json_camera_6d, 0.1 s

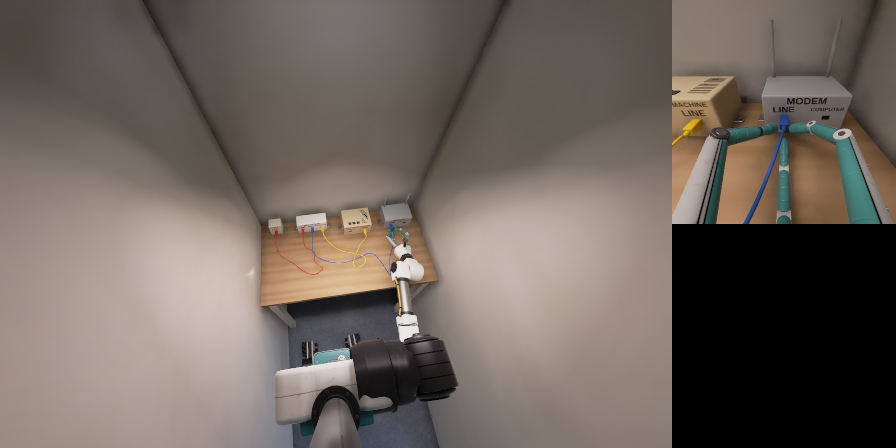R 306 38 1349, -13 -60 79, 89 29 36, 19, tips 0 -17 200, 14 8 199, -12 7 199. Base. Camera 1225, 0 -51 -86
{"arm": {"position": [0.306, 0.038, 1.349], "rotation": [0.447, -0.746, -0.493, 0.885, 0.292, 0.362], "gripper": 0.019, "thumb": [0.000, -0.017, 0.200], "index": [0.014, 0.008, 0.199], "middle": [-0.012, 0.007, 0.199]}, "base": [0.000, 0.000, 0.000]}

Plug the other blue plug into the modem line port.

{"arm": {"position": [0.310, 0.048, 1.343], "rotation": [0.447, -0.746, -0.493, 0.885, 0.291, 0.362], "gripper": 0.062, "thumb": [0.000, -0.038, 0.200], "index": [0.033, 0.019, 0.199], "middle": [-0.032, 0.018, 0.200]}, "base": [0.000, 0.000, 0.000]}
